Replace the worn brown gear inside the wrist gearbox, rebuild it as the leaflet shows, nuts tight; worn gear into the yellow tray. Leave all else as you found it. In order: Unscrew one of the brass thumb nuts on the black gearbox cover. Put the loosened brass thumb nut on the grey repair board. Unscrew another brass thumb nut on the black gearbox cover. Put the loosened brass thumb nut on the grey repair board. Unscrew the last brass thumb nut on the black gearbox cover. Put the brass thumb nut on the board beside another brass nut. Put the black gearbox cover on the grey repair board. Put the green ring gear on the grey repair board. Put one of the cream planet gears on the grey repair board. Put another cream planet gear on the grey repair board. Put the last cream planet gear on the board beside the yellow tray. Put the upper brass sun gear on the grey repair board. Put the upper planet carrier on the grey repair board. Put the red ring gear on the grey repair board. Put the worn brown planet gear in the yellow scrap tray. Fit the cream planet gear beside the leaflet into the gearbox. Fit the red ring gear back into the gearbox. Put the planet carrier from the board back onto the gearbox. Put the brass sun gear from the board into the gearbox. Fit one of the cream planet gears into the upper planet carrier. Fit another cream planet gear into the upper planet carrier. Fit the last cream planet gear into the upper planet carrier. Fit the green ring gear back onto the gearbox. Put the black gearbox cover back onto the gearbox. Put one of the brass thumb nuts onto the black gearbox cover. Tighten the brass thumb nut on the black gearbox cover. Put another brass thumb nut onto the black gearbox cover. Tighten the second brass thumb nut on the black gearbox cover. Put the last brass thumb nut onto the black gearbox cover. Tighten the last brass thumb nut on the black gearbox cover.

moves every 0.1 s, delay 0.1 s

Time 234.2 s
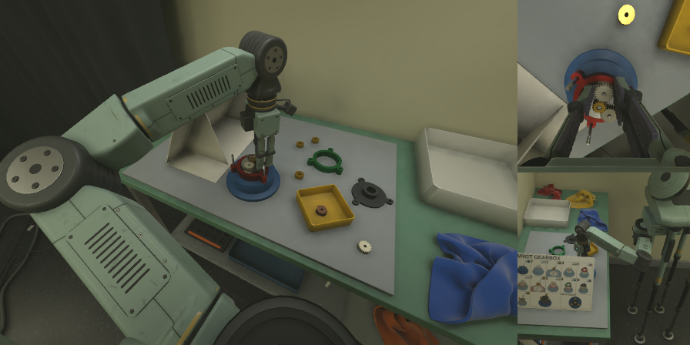C545 R499594356500600500539500408032e433556298 E518545

hold
R500492500
R500478500
R502470497500503500506
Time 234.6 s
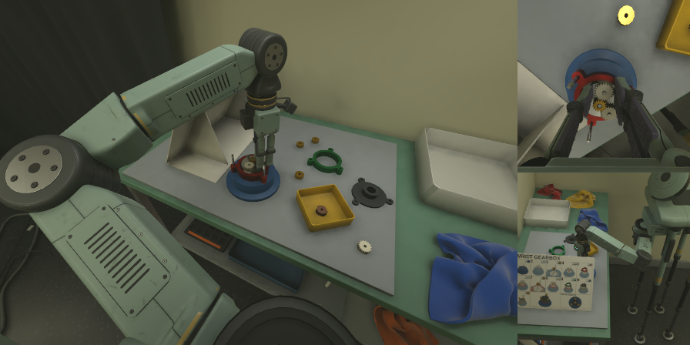C545 R499590356500600500539500408032e434554298 E518545

R506470494500506500500
R513477488500510500500
R522486480500515501500
R532497471500518501500
